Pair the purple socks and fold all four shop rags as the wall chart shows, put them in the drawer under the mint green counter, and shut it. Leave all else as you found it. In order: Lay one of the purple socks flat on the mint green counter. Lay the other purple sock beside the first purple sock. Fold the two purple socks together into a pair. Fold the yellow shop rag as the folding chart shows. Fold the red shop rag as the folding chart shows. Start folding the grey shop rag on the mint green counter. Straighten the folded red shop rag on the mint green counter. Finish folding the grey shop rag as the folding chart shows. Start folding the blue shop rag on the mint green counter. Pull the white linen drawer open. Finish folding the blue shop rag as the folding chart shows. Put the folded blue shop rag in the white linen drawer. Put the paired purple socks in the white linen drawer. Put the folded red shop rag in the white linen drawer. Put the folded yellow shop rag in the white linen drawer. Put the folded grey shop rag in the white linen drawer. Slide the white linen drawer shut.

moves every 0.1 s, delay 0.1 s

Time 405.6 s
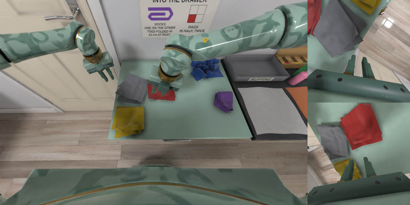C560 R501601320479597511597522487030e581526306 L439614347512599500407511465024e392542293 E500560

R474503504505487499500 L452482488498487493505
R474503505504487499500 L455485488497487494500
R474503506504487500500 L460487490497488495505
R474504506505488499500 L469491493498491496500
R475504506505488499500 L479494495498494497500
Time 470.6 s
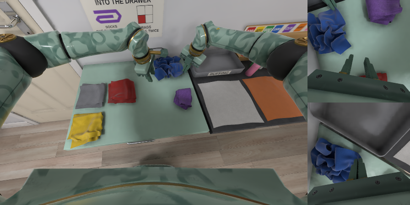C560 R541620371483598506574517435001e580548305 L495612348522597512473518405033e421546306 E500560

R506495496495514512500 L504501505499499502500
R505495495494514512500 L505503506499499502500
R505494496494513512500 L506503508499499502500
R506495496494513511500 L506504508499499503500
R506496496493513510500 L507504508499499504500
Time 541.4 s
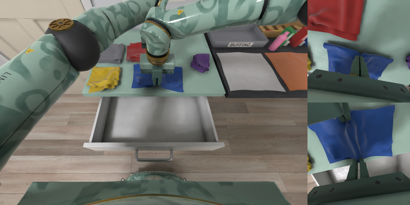C560 R501594327500600505600500499008e565516304 L499596357501599489600499499002e458538303 E500560

R500477499 L499477499
R500476500 L500476499
R500476499 L500475498
R500476499 L500476498
R500477499 L499478499
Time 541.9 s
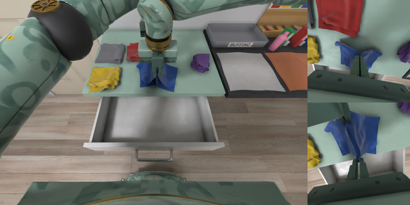C560 R501582327500600505600500499008e566509302 L499584357501599490600499499002e457531303 E500560

R500478499 L500479498
R500480499 L500480498
R500479498 L500478498
R499479497 L499479497
R499479497 L499479496
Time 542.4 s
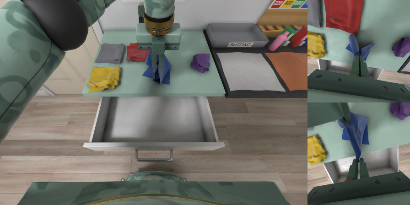C560 R501570327500600505600500499008e567503300 L499573356501599489600499499002e458525302 E500560

R499480497 L499480496
R500482497 L499482496
R500486497 L500486496
R500490498 L499490498
R500493499 L499493499
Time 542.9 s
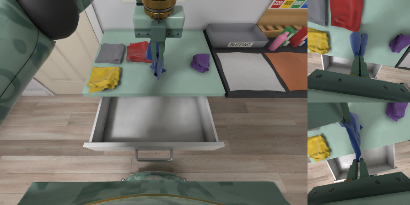C560 R501562325500600505600500499008e567498297 L499564355501599489600499499002e457519302 E500560

R500496499 L500496499
hold
L500499499
hold
hold
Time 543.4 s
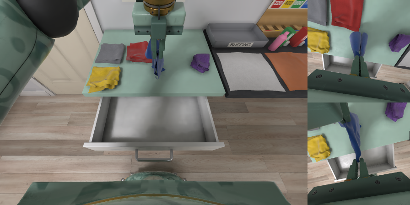C560 R501560325500600505600500499008e567497297 L499563355501599489600499499002e458518301 E500560

hold
hold
hold
hold
hold
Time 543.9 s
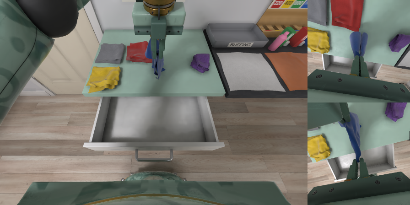C560 R501560325500600505600500499008e567497297 L498563355501599489600499500002e458518301 E500560

R498499496 L498500496500500501500
R496499491500499501500 L496500491
R493499484 L493499484
R491500479501500502500 L490499478501499501500e461502507
R488500474501500502500 L487500473501499502500
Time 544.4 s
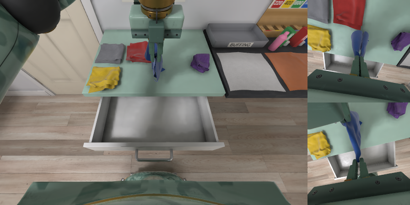C560 R499560321499600505600501500008e567497296 L497563350500600490600500500002e450517303 E500560

R486500471501500502500 L485500470500500502500
R484500469501499502500 L484500468500500503500
R482501469501499503500 L482501468500500503500
R482501472501499503500 L481501471500500503500
R482502475501500503500 L481502475500500503500
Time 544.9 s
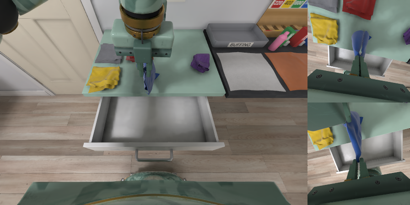C560 R491561306495600508600505501008e565495296 L489563335496600493600504500002e431518304 E500560

R480502479500500503500 L480503479500500504500
R477503481500500504500 L477504481500500505500
R474505483501499505500 L473505483501500505500
R472507483502499506500 L471506483501500506500
R469508483502500506500 L469508484501500506500
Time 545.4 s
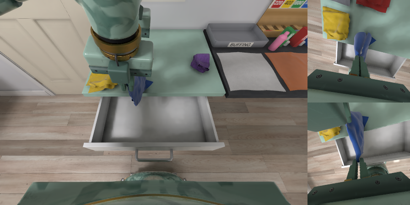C560 R480563296489599510599511501008e557496297 L477565325489599495599511500002e418518301 E500560

R467508484501500507500 L468509485501500507500
R466509486501499507500 L466510486501500507500
R468510488501499507500 L467509488501500507500
R468510489502500507500 L468509490501500507500e480502491
R469509490502500507500 L469509491501500507500
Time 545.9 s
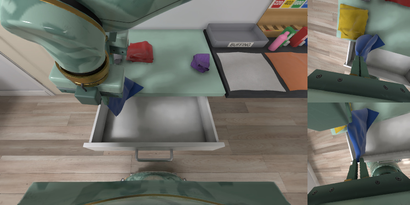C560 R463568288477597512597522502008e545501298 L460570318478597497597522501002e405518296 E500560

R470509492501499507500 L470510492501500507500
R471509494501499507500 L471509493501500507500
R470510494502499507500 L471509494501500508500
R470510494502500508500 L470509494501500508500
R470509495501500508500 L470509495501500507500
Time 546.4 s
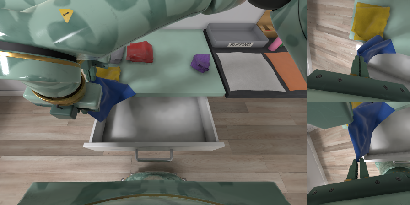C560 R447573285466593514594534504008e534506297 L444576314466594499594534501002e396519291 E500560

R471509495501500508500 L471510495501500507500
R474510496501499507500 L474510496501500507500
R477510497501499506500 L477510497501500507500
R482510498502500506495 L481510498501500506500
R486510499502500506500 L486510498501500505500
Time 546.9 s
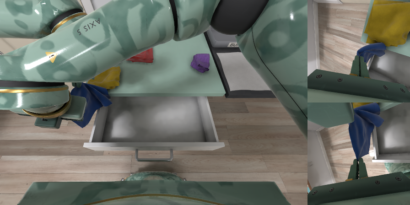C560 R433579283455588515589545504004e525513296 L430581312455589500589545501002e389518286 E500560

R490511499501500505500 L490511499501501504500
R493512499501500504500 L493512499501501504500
R495513499501500503500 L495513499501500504500
R496513499501499503500 L495513500501500503500
R496512500501499503500 L496512500501500503500
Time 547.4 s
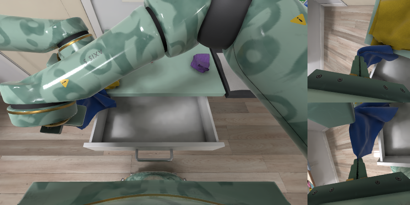C560 R429585282449584516586551505002e522519296 L426588312448586502586552501002e389521286 E500560

R497511499500500503500 L497511500
R498509499500500502500 L498508499501500502500
R499506500 L499506500
hold
hold
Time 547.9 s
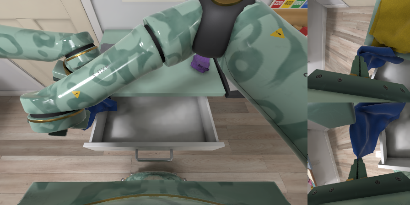C560 R427590282446583516584554506002e521523296 L425593312446584502584554502002e389523287 E500560

R500499499 L500499499
hold
hold
L500499500500500500510
L500499500500500500507
L500500499500500500503
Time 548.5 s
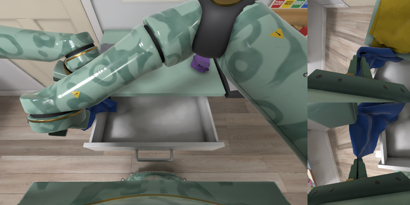C560 R427590282446583516584554506002e521523296 L424592312446584503584554502012e389523287 E500560

L500500499
hold
hold
hold
hold
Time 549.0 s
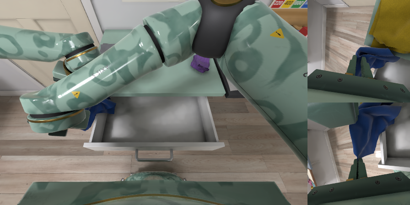C560 R427590282446583516584554506002e521523296 L424593312446584502584554502015e389523287 E500560

hold
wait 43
L500499499500500500507
hold
hold
hold
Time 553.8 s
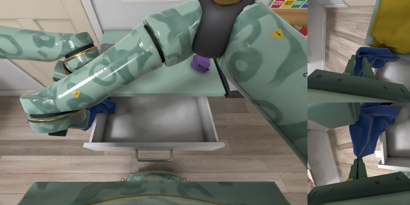C560 R427590282446583516584554506002e521523296 L424593312446584502584554502022e389523287 E500560

L501499500
R501498500 L501496501499500498500
R502497500499500499500 L502491503499501495504
R504495501498500497500 L502485505498501491500
R505493501498500496500 L503481506497501488500
R507492501498500495500 L504480508497501487500
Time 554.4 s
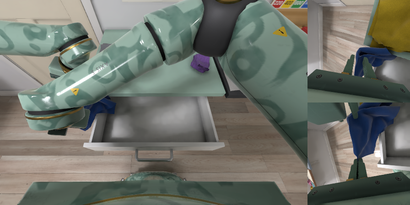C560 R428589283448584515585552505002e522522296 L425589313452588501588548500026e387522285 E500560

R508491502497500494500 L504481509498502488503
R510488503497500494500 L504483510499504490500
R512486504497501494500 L503485510498506491500
R517484506497502492500 L503486512498508491500
R520481509496503491500 L504487513498511491503
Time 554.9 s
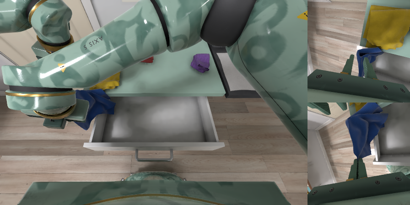C560 R433584284456589511590544503002e524517296 L427580318471596499595529493029e382521280 E500560

R524478511496503491500 L504488514497513492500
R526476512496504490500 L504488515497515493500
R527475512496505490500 L504489515498516493500
R527474513496505490500 L504491513498517493500
R526475513497505491500 L504493512498516494500
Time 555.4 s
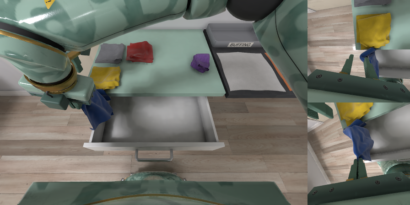C560 R445572289472596507596529494002e530508296 L428574326484599499594515469032e382520279 E500560

R526476513497505491500 L504495511499516495503
R526476513497506492500 L504497510499516496500
R526474513497506493500 L504499508499516496500
R527473515497507493500 L505500508500517496500
R528472515497508493500 L505499507500518497500
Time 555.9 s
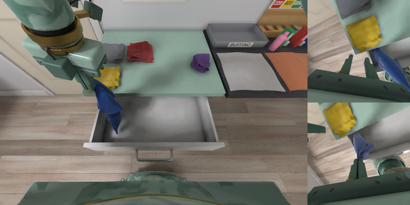C560 R458559296486599503598515484002e538499295 L430572332493600499582505443035e383519281 E500560

R528472516498508493500 L505499507500518497500
R527473515498507494500 L505499506500517497500
R524476514499507495500 L504500505500516498500
R521479512499506495500 L503499504500514498500
R516484508499505496500 L502499503500510498500
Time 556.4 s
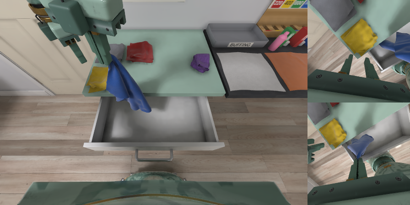C560 R472546304496600500596504471002e545491292 L433573335498600500560501420035e385519282 E500560

R510490505 L502499502500506499500
R505495503500502498500 L501500501500503500500
hold
hold
hold
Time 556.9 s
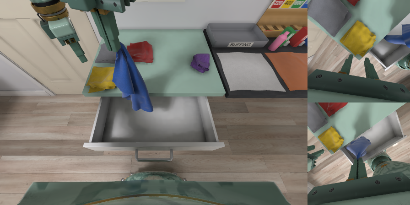C560 R476541307500600499594500466002e546488290 L433573336500600499551499414035e385519283 E500560

hold
hold
L500499499
hold
hold
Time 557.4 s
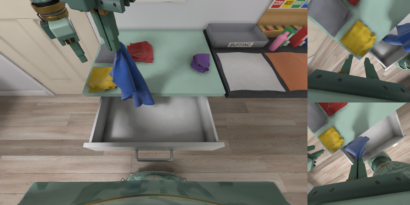C560 R476541307500600499594500466002e546488290 L433573336500600499551499414035e385519283 E500560

hold
hold
hold
hold
hold
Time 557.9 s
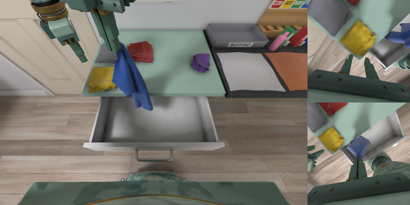C560 R476541307500600499594500466002e546488290 L433572336500600499551499414035e385519283 E500560

hold
hold
hold
hold
hold
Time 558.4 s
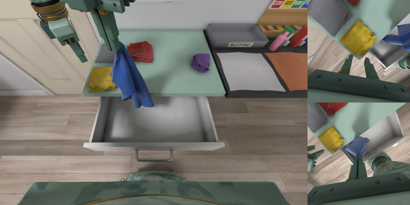C560 R476541307500600499594500466002e546488290 L433572336500600499551499414035e385519283 E500560

hold
hold
hold
hold
hold
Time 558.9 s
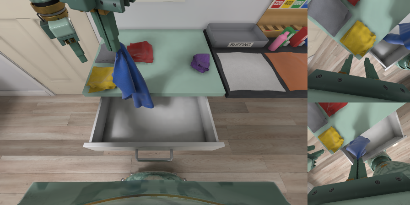C560 R476541307500600499594500466002e546488290 L433572336500600499551499414035e385519283 E500560

hold
hold
hold
hold
hold
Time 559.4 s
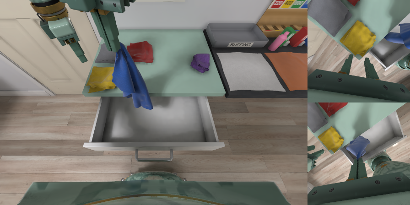C560 R476541307500600499594500466002e546488290 L433572336500600499551499414035e385519283 E500560

hold
hold
hold
hold
hold
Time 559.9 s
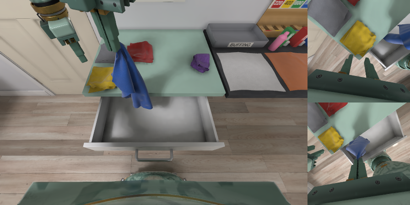C560 R476541307500600499594500466002e546488290 L433572336500600499551499414035e385519283 E500560

hold
hold
hold
hold
hold
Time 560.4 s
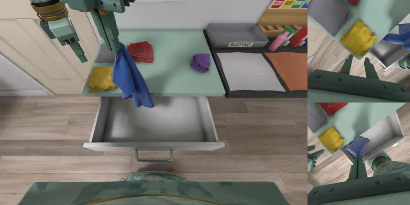C560 R476541307500600499594500466002e546488290 L433572336500600499551499414035e385519283 E500560

hold
hold
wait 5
R507499499500499500500
R515499498500498500500
R527498497500497500500
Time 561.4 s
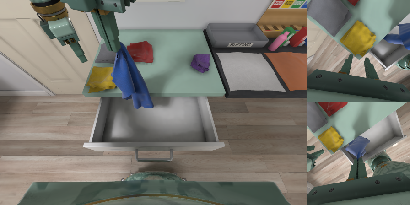C560 R477541307500600499594500467002e547488290 L433573336500600499551499414035e385519283 E500560

R536498497500495500500
R545498497499494500500
R551497496499493499500
R554497496499493499500
R553498496500493499500
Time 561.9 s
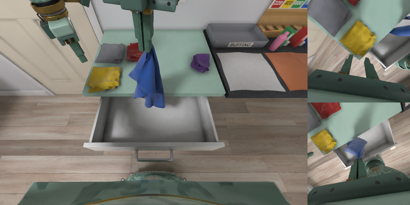C560 R496540306499600500597501476002e567487290 L433573336500600499551499414035e385519283 E500560

R549498497499493499500
R544498498499493499500
R540499499500494499500
R537500500500494499500
R535501501499494499500
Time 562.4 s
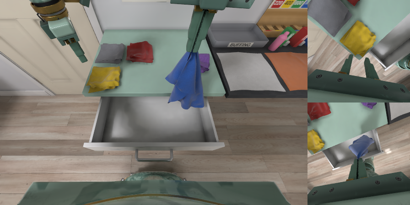C560 R520540305499600500599501488002e589489284 L433573336500600499551499414035e385519283 E500560

R533502503499494499500
R530502504500494499500
R526502504500494499500
R519502504500496499500
R513502506500498499500
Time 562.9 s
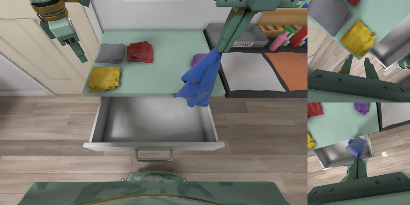C560 R537541307500600499600500499002e602492278 L433572336500600499551499414035e385519283 E500560

R507502509
R502502513501499500500
R499501518
R499501522502500500500
R498502525
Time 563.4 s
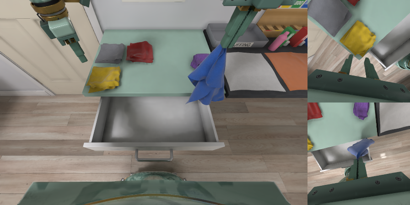C560 R540542313500600500600500501002e602493279 L433572336500600499551500414035e385519283 E500560

R498502527502500500500
R498501526
R498501525503500500500
R497501522
R496501521502499499500
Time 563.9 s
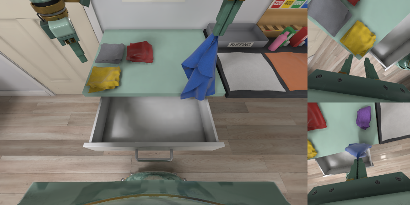C560 R539543327500600502600500501002e597494284 L433572336500600499551500414035e385519283 E500560

R495501521502498499500
R494501521503498500500
R493501519503498500500
R491501517503498500500
R490501513502498500500
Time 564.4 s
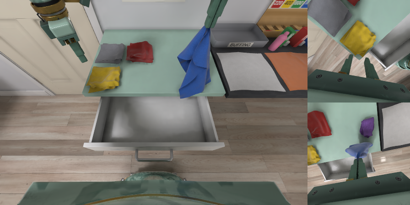C560 R536544338500600506600500503002e590495288 L433572336500600499551500414035e385519283 E500560

R489502510502497500500
R488504507502497500500 L500499499500501500500
R486507505503497501500 L499499498
R483511504503497502500 L497500497500502500500
R480514503503497502500 L496500496500502500500
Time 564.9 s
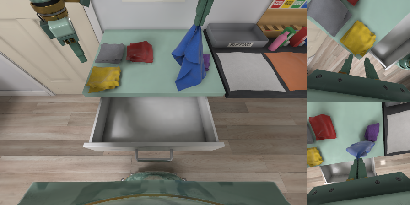C560 R530546343500600509600500507002e584496292 L433572336500600499550499414035e385519283 E500560

R478517502502497502500 L495500496501503500500
R476519501502496503500 L495500495501504500500
R476520501502496503500 L494501494500504500500
R476520500502497503500 L494501494500504500500
R475521499501497503500 L493501494500504500500
